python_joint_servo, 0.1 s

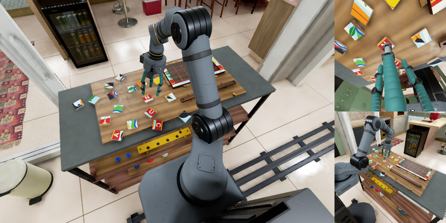R joints 37 -42 31 96 -1 64 -30, 560 -1 99, -3 22 -98, 14 -97 -22, 71. Torso joints 778. Base. Camera 6 140 720, 52 -22 -82, -39 -92 0
arm.servo_j([0.648, -0.724, 0.549, 1.681, -0.026, 1.111, -0.531])
arm.gripper.move(0.071)
torso.move(0.778)
base.move(0.000, 0.000, 0.000)

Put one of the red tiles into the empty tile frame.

arm.servo_j([0.620, -0.735, 0.632, 1.662, 0.060, 1.024, -0.538])
